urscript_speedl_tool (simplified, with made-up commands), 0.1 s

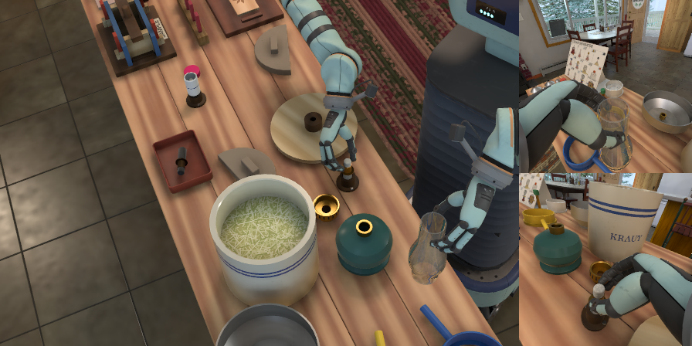R 56 1290 949, 38 80 -46, -77 0 -64, 24, tips 13 23 104, 18 59 105, 4 60 105. L 182 1053 623, -64 77 2, 2 -1 100, 36, tips 13 -14 104, 18 -63 105, 4 -62 105. Base. Camera 1367, -8 81 58, 99 10 0

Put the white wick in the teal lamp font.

right: speedl(in_tool([-0.002, -0.002, 0.010, 0.00, 0.00, 0.00]), a=5)
right: rq_move(169)
right: set_thumb([0.000, 0.000, 0.000])
right: set_index([0.000, 0.000, 0.000])
right: set_middle([0.000, 0.000, 0.000])
left: speedl(in_tool([0.000, 0.000, 0.000, 0.00, 0.00, 0.00]), a=5)
left: rq_move(189)
left: set_thumb([0.000, 0.000, 0.000])
left: set_index([0.000, 0.000, 0.000])
left: set_middle([0.000, 0.000, 0.000])
set_base([0.000, 0.000, 0.00])
